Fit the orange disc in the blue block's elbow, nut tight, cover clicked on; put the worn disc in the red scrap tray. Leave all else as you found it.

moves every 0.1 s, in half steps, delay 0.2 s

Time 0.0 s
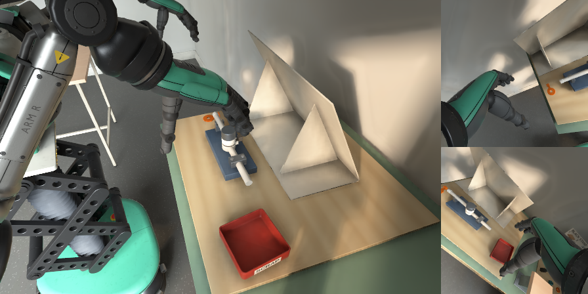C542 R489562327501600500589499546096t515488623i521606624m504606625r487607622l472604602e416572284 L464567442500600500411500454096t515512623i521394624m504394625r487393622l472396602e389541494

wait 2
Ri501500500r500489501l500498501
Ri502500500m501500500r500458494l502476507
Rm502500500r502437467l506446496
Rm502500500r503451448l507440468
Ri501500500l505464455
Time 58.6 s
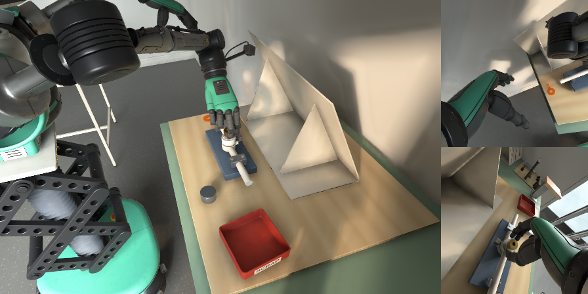C542 R500607388500600500528500404032t515523625i523570626m506570625r490540566l479539560e454533342 L464567442500600500411500454096t515512623i521394624m504394625r487393622l472396602e389541494

R498500501498498501500t500506500i500494500m500493500
R498500501498496501500t500506500i500494500m500490500
R498500501500494500500t500506500i500494500m500498500
R498500501502488499500t500505500i500499500m500502500
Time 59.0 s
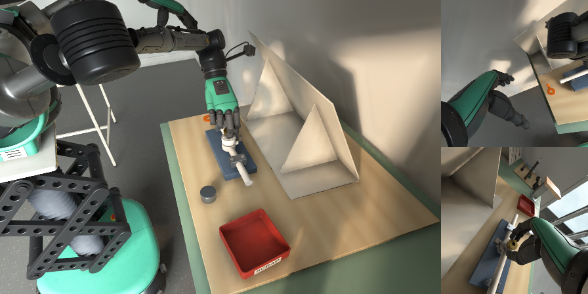C542 R500607388500600500529500404024t515527625i523566626m506567626r490540566l479539560e454533342 L464567442500600500411500454096t515512623i521394624m504394625r487393622l472396602e389541494

R498500501500478500500t500502499i500498499m500497499
R497500499500450500500t500506498i500495498m500493498r500500499l500500499
R496500499501422502500t500511496i499491497m500490497r500500497l501500497
R496500499503406501500t501514496i499491498m500491497e478502416
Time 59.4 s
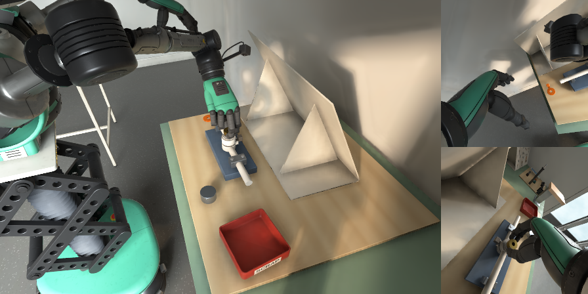C542 R499608388500600500541500409020t516530625i524564626m506566626r490540566l479539560e453532341 L464567442500600500411500454096t515512623i521394624m504394625r487393622l472396602e389541494

R495500498502398499500r500500497l501501497
R493500498502394499500t500513496r500500497
R493500498501394502500l500500498
R495500498501394502500r500500497l500500498
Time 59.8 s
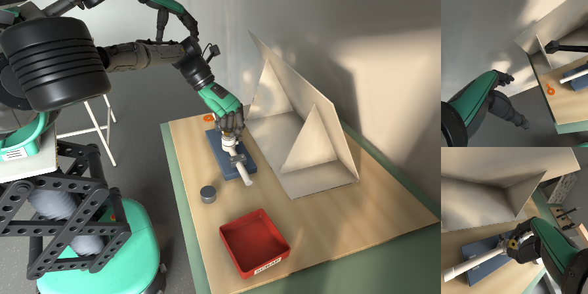C542 R499607388500600500594500467018t517531624i524563626m506564625r490540562l479540556e447533319 L464567442500600500411500454096t515512623i521394624m504394625r487393622l472396602e389541494

R495500498503396501500
R495500498503402501500i498491497r500501497l500501498
R495502498502408499500
R497502497503412501500
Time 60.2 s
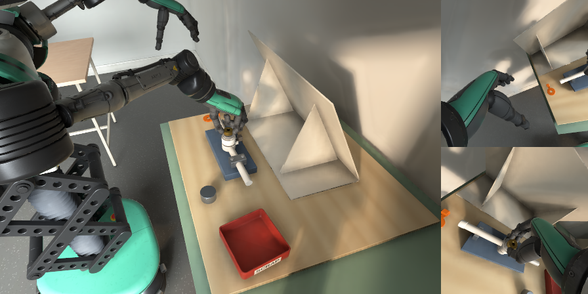C542 R498607388499600499591501541018t515532624i524563626m506565626r490540559l479540553e439543302 L464567442500600500411500454096t515512623i521394624m504394625r487393622l472396602e389541494

R499500496503414501500m499490496r500501499l500501498
R499500496503416501500
R501500496503416501500
R501500496501414502500m500491497r499501499
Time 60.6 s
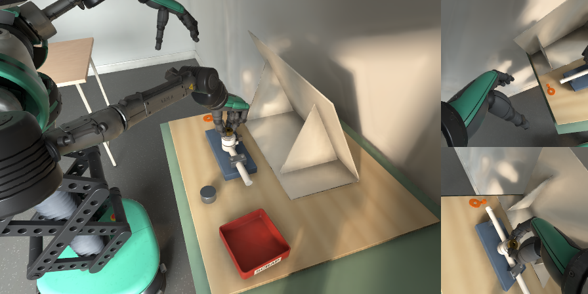C542 R498607387500600499549501587018t514531624i524563625m506565625r490541557l478541551e437548299 L464567442500600500411500454096t515512623i521394624m504394625r487393622l472396602e389541494

R502500495501406502500e540500545
R503500497501400504500
R503500497501402504500
R503500497501408502500
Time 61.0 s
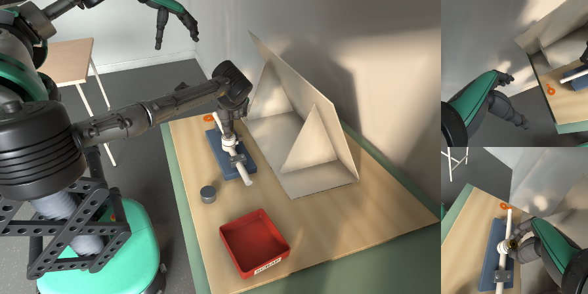C542 R499607387501600499492501600018t514531624i524563625m506565626r490542556l478542551e442548305 L464567442500600500411500454096t515512623i521394624m504394625r487393622l472396602e389541494

R503498497501434502500
R501496497501466502500
R501494497501488502500
Rt503513497r500501500
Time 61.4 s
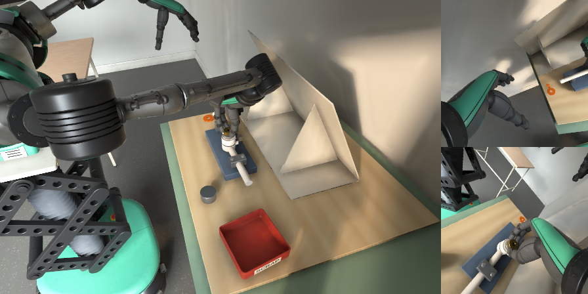C542 R499607387500600500439500579018t515531624i524563625m506565626r490542556l478542551e452547320 L464567442500600500411500454096t515512623i521394624m504394625r487393622l472396602e389541494

hold
hold
hold
R501498497
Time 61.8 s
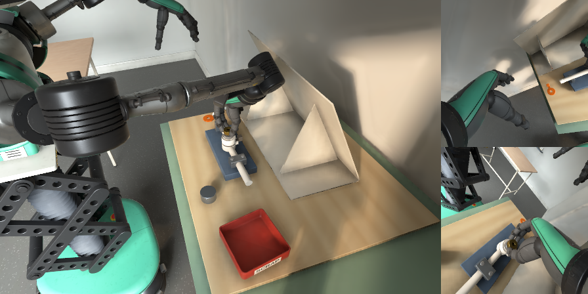C542 R499607387500600500438499578018t516531624i524563625m506565626r490543556l478542551e452547321 L464567442500600500411500454096t515512623i521394624m504394625r487393622l472396602e389541494

hold
hold
R499494498
R499488498497502499500
R498480494497508499500
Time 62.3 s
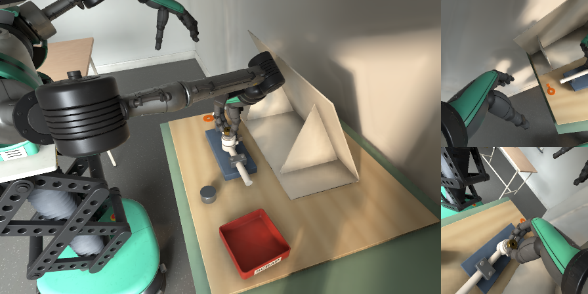C542 R499607387500600500438499578018t516531625i524563625m506565626r490543556l478542551e452547321 L464567442500600500411500454096t515512623i521394624m504394625r487393622l472396602e389541494

R493474492500518500500t500514495
R486476484500542500500
R477484472500568500500
R469494462500590500500
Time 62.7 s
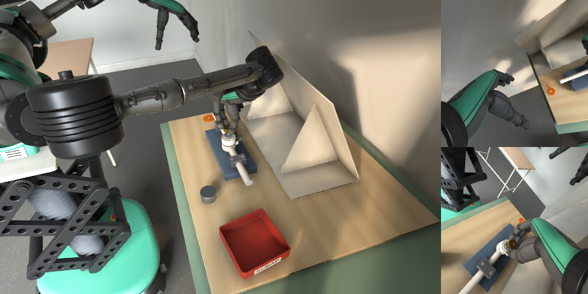C542 R499603386500600499443501582018t516530625i524563625m506564625r490543556l478542551e450546318 L464567442500600500411500454096t515512623i521394624m504394625r487393622l472396602e389541494

R463500458500600500500
R460504459500606500500
R460508461500606500500
R462522461500606500500e422594450
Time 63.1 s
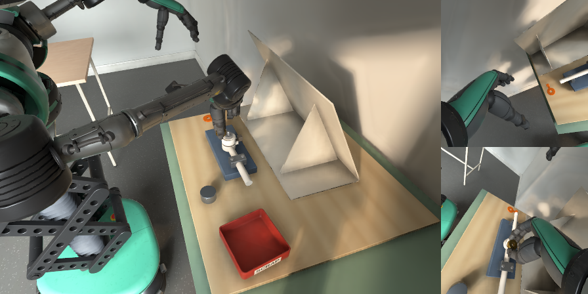C542 R492602377500600499510501599018t516530624i524562625m506564625r490543556l478542551e431556292 L464567442500600500411500454096t515512623i521394624m504394625r487393622l472396602e389541494

R464538460498606501500
R469550460497598499500
R473554465497584499500
R480552475498558501500
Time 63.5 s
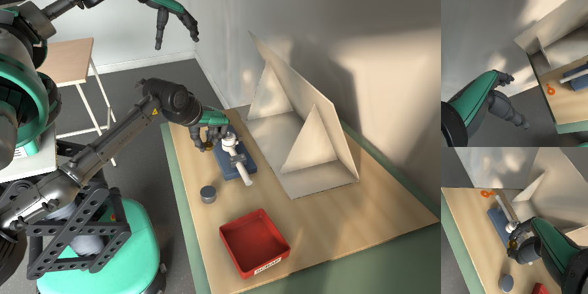C542 R484608369500600500577500564018t515530624i524562625m506564625r490543556l478542551e416573284 L464567442500600500411500454096t515512623i521394624m504394625r487393622l472396602e389541494

R490546484496532501500
R497542492496514501500
R499538496
R499532498
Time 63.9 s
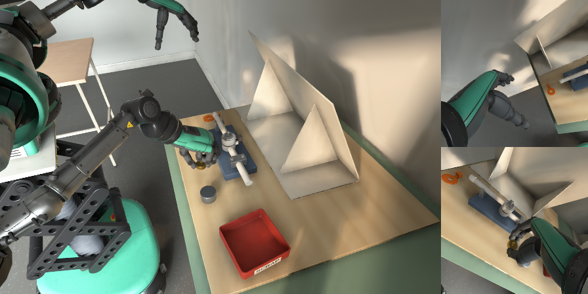C542 R481618364500600500595500532018t515530624i524562625m506564625r490543556l478542551e413576283 L464567442500600500411500454096t515512623i521394624m504394625r487393622l472396602e389541494

R497528499
R497522499
R499514498
R500506500
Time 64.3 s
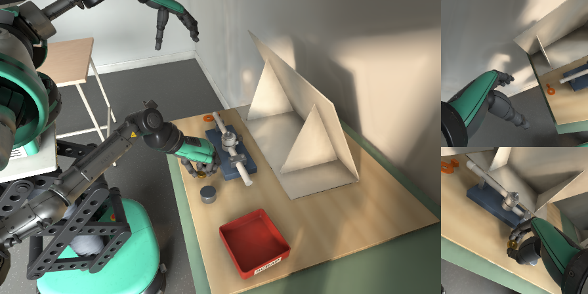C542 R481624364500600499595500531018t515530624i524562625m506564625r490543556l478542551e413576283 L464567442500600500411500454096t515512623i521394624m504394625r487393622l472396602e389541494

R500502500
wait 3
Rt500507498i499496499m500497499
Rt500501500i500501500m500500501
Rt500499500m500501500
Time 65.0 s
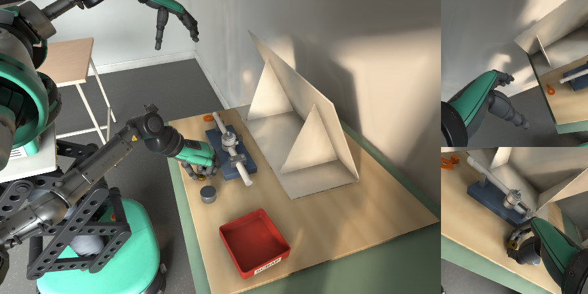C542 R481626364500600499595500531018t515530624i524562625m506564625r490543556l478542551e413576283 L464567442500600500411500454096t515512623i521394624m504394625r487393622l472396602e389541494

Rt500499500i500502500m500502500
R500498500t500498500i500502500m500503500
R500492500t500497500i500503500m500503500
R500474500t500495500i500507500m500506500r500499502l500499503
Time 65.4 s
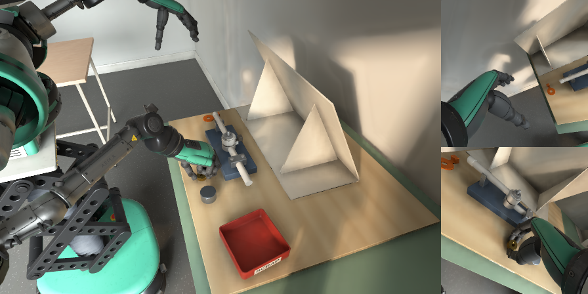C542 R481626364500600499595500531021t515528624i524563625m506565625r490543556l478542551e413576283 L464567442500600500411500454096t515512623i521394624m504394625r487393622l472396602e389541494

R501456502t500497500m500504500r500498506
R504440511502500499500t500498500i500503500r500499505l501498506
R510430522i500501500m501500500
R518428538r500500502l500500503
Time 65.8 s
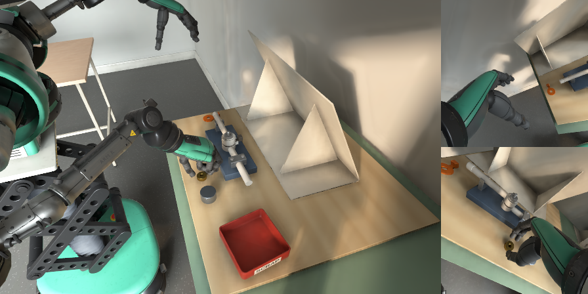C542 R481621364500600499595500531031t515524624i524570625m506570625r490541559l478541553e413576283 L464567442500600500411500454096t515512623i521394624m504394625r487393622l472396602e389541494

R524432555r500500502l500500502
R532448569r500500502
R536464581r500500502e579402559
R538482586l501500501
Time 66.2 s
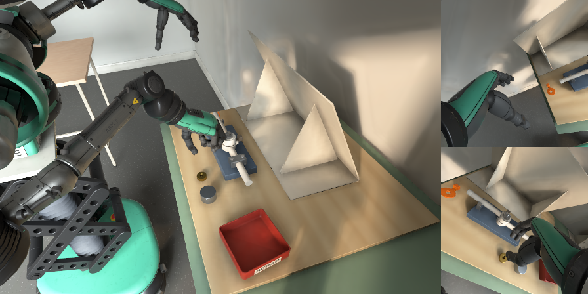C542 R484606372500600500595500531032t515523624i524571625m507570625r490541563l478540558e424566287 L464567442500600500411500454096t515512623i521394624m504394625r487393622l472396602e389541494

R536494587
R532504569r500499501
R522514549
R511524526
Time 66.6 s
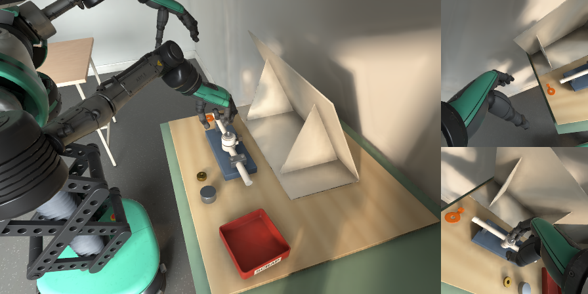C542 R492601390499600500595501531032t515523624i524571625m507570625r490541565l479539559e439546301 L464567442500600500411500454096t515512623i521394624m504394625r487393622l472396602e389541494

R505528509
R500524500
R499514498
hold
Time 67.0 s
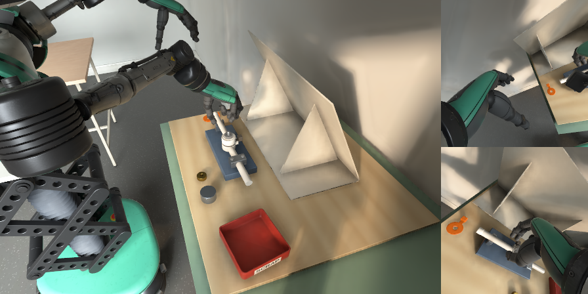C542 R495606397499600500595501531032t515523624i524571625m507570625r490540566l479539559e444543309 L464567442500600500411500454096t515512623i521394624m504394625r487393622l472396602e389541494

R500502500
hold
hold
hold
R500502500t500501500m500499500
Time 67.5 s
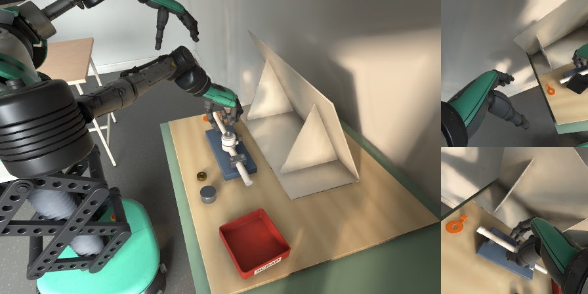C542 R495608397500600500595500531032t515523624i524571625m507570625r490540566l479539559e444543309 L464567442500600500411500454096t515512623i521394624m504394625r487393622l472396602e389541494

R500506500t501510498i499496499m500495498r500500499l500500499
R500514500t500502500i500499500m500498500r500500501l500500501
R500520500t500507499i500497500m500496499r501500500l500499500
R500524500t501517495i499491498m499492497r500500498l500500498
R500524500t500501500i500500501m500499500r499500500l501500500
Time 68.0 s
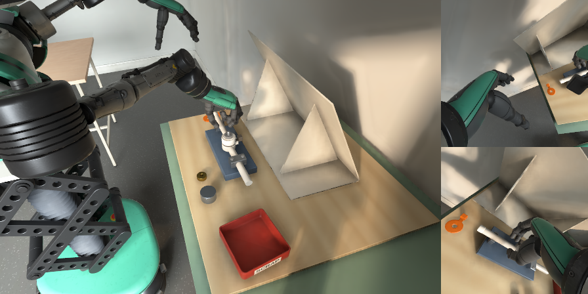C542 R495611397500600500595500531024t515528624i523568625m507567625r490540566l479539560e445544309 L464567442500600500411500454096t515512623i521394624m504394625r487393622l472396602e389541494

R500518500t499491502i501503501m500504502r500500501l500500501
R500512500t499487503i501504501
Rm500503501
Rt500498500m500501500
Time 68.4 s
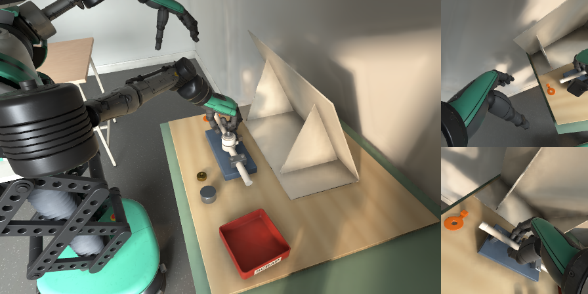C542 R495615397500600500595500531023t515529624i524567625m506566625r490540566l479539559e445544310 L464567442500600500411500454096t515512623i521394624m504394625r487393622l472396602e389541494

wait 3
Rt500502500i500498500m500497500
R500500500499498498500t500505500i500495500m500495500
Rm500495500
Rt500504500i500495500m500495500
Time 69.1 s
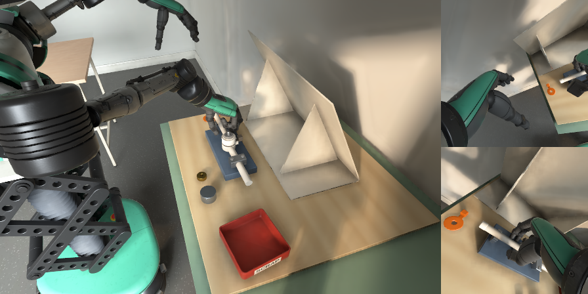C542 R496615397500600500595500531025t515527624i524566625m506566625r490540566l478539560e446545310 L464567442500600500411500454096t515512623i521394624m504394625r487393622l472396602e389541494

R497498499t500503500i500495500m500495500
Rt500503500i500495500m500495500
Rt500504500i500500499m500500499
Rt500504500i499500499m500500499
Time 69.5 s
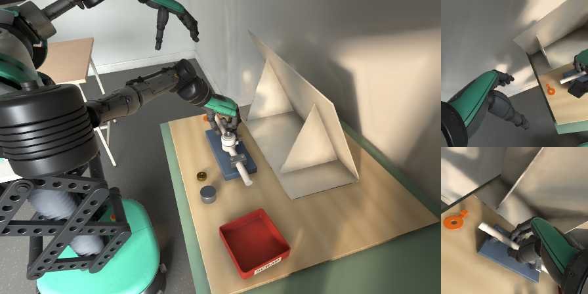C542 R496615397501600500595499532014t515532624i524561626m506561626r490540566l478539560e445545310 L464567442500600500411500454096t515512623i521394624m504394625r487393622l472396602e389541494

Rt500503499i499495499m500495498
R500498500t501510497i499490498m499490497r500500498l501501498
R500498500t502517493i498486496m499487495r500500497
R497496499t502519493m499488495l501500497
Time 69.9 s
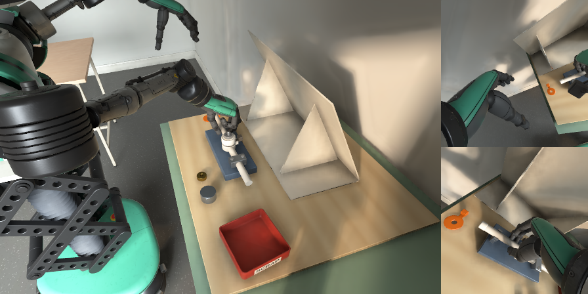C542 R496615397501600500595499532012t515534624i524561626m507561626r490540566l478539560e445545310 L464567442500600500411500454096t515512623i521394624m504394625r487393622l472396602e389541494

R497492499r500500497l500500497
R497486499t502519493r500500497
R497478499r500500497l500500498
R497472499r500500497l501501498
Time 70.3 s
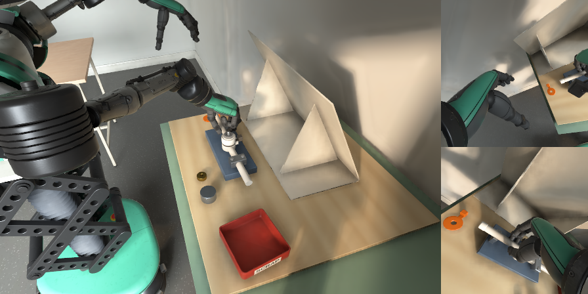C542 R496614397500600500595500532010t515534624i524559626m506560626r491540562l479540556e445544310 L464567442500600500411500454096t515512623i521394624m504394625r487393622l472396602e389541494

R498466501e497498497
R498460501r499501497l500501498
R492456496
R481454494
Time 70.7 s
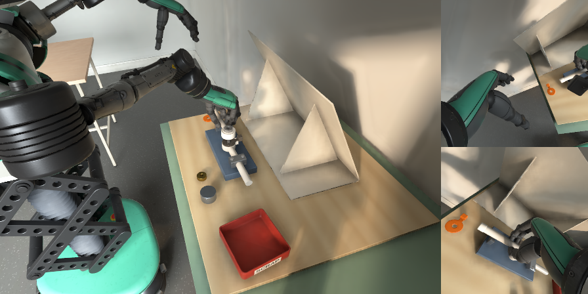C542 R495608397501600500595499532010t514534624i524559625m506560626r491540559l479540553e444544309 L464567442500600500411500454096t515512623i521394624m504394625r487393622l472396602e389541494

R457466486r500501499l500501499
R432480478
R418496472
R418506472r500501499l500500499
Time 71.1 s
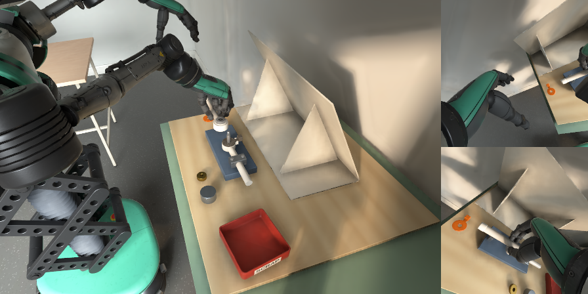C542 R489600395501600500595499532010t514534624i524559625m506559626r490541557l478542552e442543305 L464567442500600500411500454096t515512623i521394624m504394625r487393622l472396602e389541494

R435516479
R459522487
R481530494499500503500
R495532498
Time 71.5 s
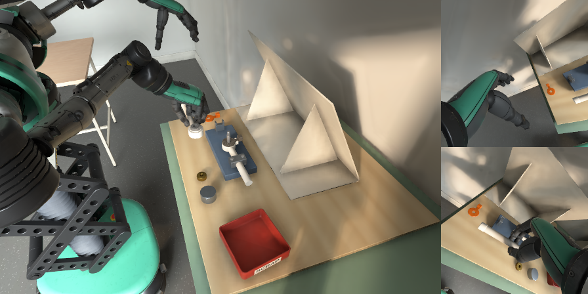C542 R473603389501600500595499532010t514534624i524559625m506559626r490542556l478542551e435550296 L464567442500600500411500454096t515512623i521394624m504394625r487393622l472396602e389541494

R500534500
R500532500
R500532500
R498532501e506510504
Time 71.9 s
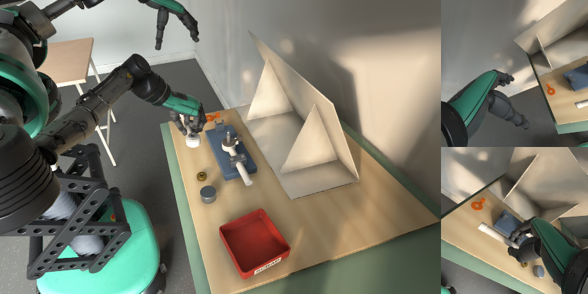C542 R473609389500600500595500532010t514534624i524559625m506559626r490542556l478542551e435551296 L464567442500600500411500454096t515512623i521394624m504394625r487393622l472396602e389541494

R498532501e506510504
R499534498e504510501
R499532498
R499532498
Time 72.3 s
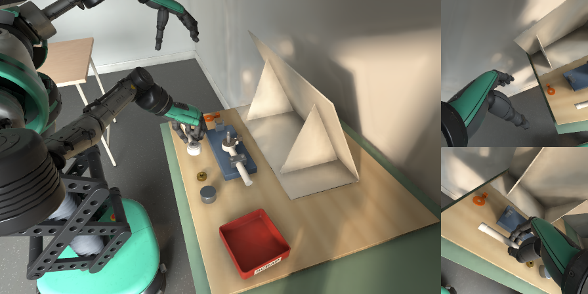C542 R472617389500600500595500532010t514534624i524559625m506559626r490542556l478542551e436553297 L464567442500600500411500454096t515512623i521394624m504394625r487393622l472396602e389541494

R500532500
R501528502
R500522500
R497512499
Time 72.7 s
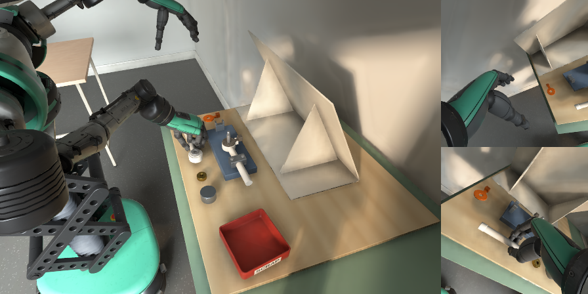C542 R473624389500600500595500532010t514534624i524559625m506559626r490542556l478542551e438553298 L464567442500600500411500454096t515512623i521394624m504394625r487393622l472396602e389540494

R498504501
hold
hold
hold
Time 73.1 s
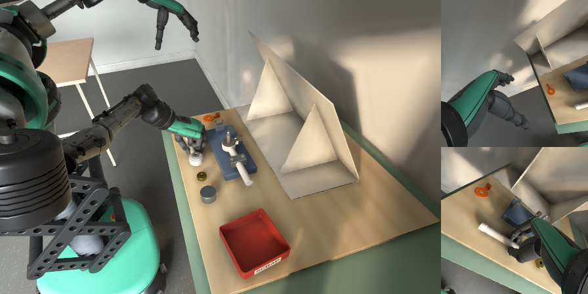C542 R473626389500600500595500532010t514534624i524559625m506559626r490542556l478542551e439554299 L464567442500600500411500454096t515512623i521394624m504394625r487393622l472396602e389540494

hold
R500500500
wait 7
Rt502514495i499493498m500493497r500501500
R500502500t501504499i500498499m500498499r500501500
Rt500499500i500501500m500501500r500499500
Rt500499500i500502500m500502500r500499500
Rt500499500i500502500m500502500
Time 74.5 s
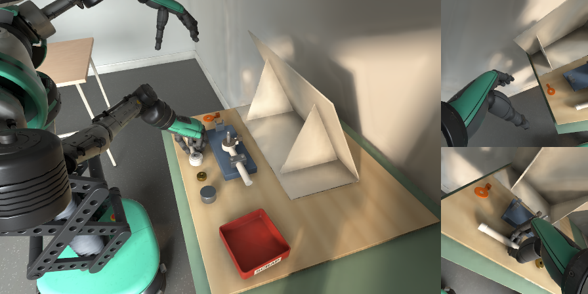C542 R473626389500600500595500532012t515533624i524559625m506559625r490543556l478542551e439554299 L464567442500600500411500454096t515512623i521394624m504394625r487393622l472396602e389540494

R500500500t500498500i500503500m500503500
R499492498t500494500i500508500m500508500r500500502l500499501
R500480500t501488500i500513500m500513500r500499504l500499503
R500456500t501492500i500509500m500508500r500497504l501498506
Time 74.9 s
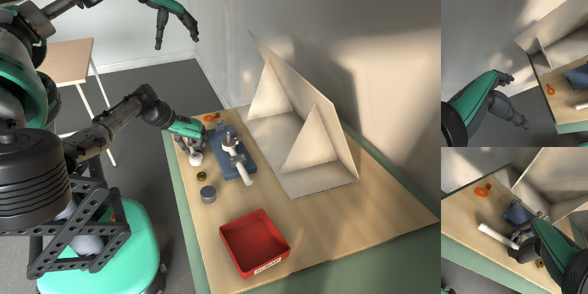C542 R473626389500600500595500532017t514531624i524562625m506563625r490542556l478542551e439554299 L464567442500600500411500454096t515512623i521394624m504394625r487393622l472396602e389540494

R498432501i500504500m500503500r500499506
R498418501l500500502
R501416502i500499500r500501503l500500502
R501432502499500503500t500501500r500500502l501499502
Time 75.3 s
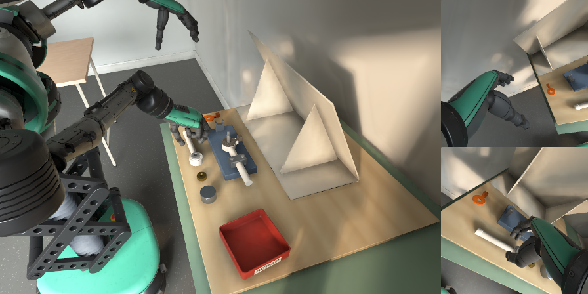C542 R472613389500600500595500532036t515522624i524572625m506572625r490540563l478540557e436552297 L464567442500600500411500454096t515512623i521394624m504394625r487393622l472396602e389540494

R502454499r500500502l501499503
R500478500
R500494500
hold
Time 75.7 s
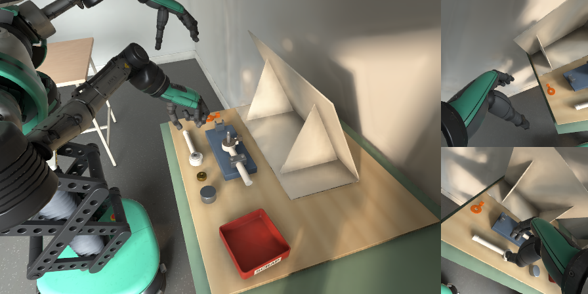C542 R473602389500600500595501532034t515522624i524571625m506572625r490540565l479539559e435550296 L464567442500600500411500454096t515512623i521394624m504394625r487393622l472396602e389540494

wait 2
Rt499496501i499505501m500496498
Rt499486502i497516502m499483487
Rt500475501i495527501m499474469
Rt500472498i494527497m500478461
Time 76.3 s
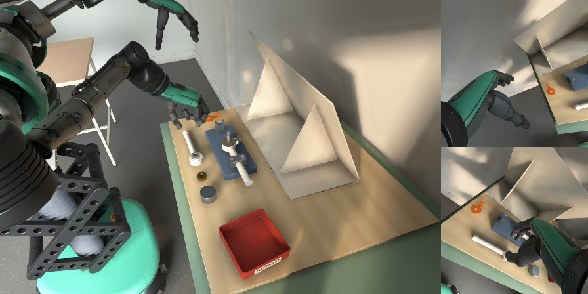C542 R473602389499600500595501532037t515520625i523575626m506569624r490540566l479539560e435550296 L464567442500600500411500454096t515512623i521394624m504394625r487393622l472396602e389540494

Rt500480497i494516496m501491470
Rt500490497m501498482
Rm500500491
hold
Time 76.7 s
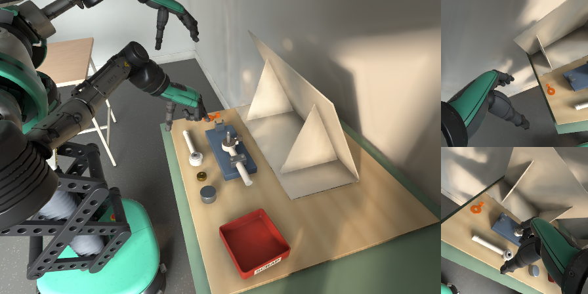C542 R473602389499600500595501532068t515490624i516602625m506544581r490540566l479539560e435550296 L464567442500600500411500454096t515512623i521394624m504394625r487393622l472396602e389540494

Rt500506501i500498500m500500498
R508498499500488500500t500512502i500493501
R522498501500472500500t500517501i500488500
R539498501500448500500t500514500i500493499
